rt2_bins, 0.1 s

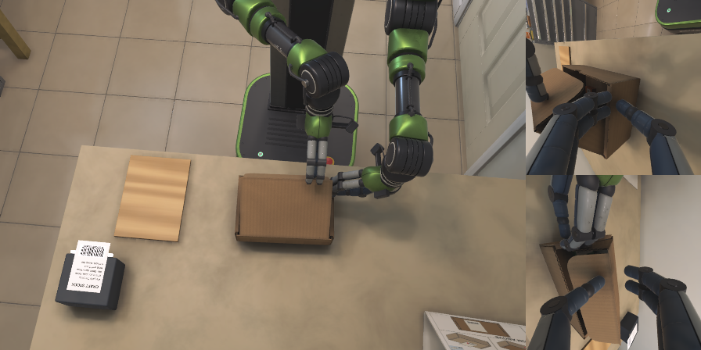R 525 54 167, 79 5 -62, 62 4 79, 27, tips 0 -20 144, 12 23 147, -12 23 147. L 522 119 79, 6 -73 -68, -4 68 -73, 6, tips 0 12 146, 12 -11 146, -12 -11 146. Base. Camera 947 14 1193, -37 -7 -93, -13 99 -2

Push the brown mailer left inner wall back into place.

0 128 128 128 128 128 128 196 128 126 128 128 128 128 128 128 128 128 128 128 128 128 128 255 128 128 128 128 128 128 128 128 128 128 128 128
